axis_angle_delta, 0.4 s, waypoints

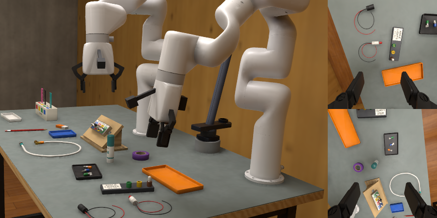R 458 -69 257, 2 12 -99, 92 -40 -3, 89. L 466 272 177, 13 -8 -99, -30 -95 4, 76. Camera 1127 1117 454, -61 -77 -18, -79 62 5

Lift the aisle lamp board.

left position: -0.1 -5.8 -8.3; rotation: 0.19 -0.23 -0.96 8.2
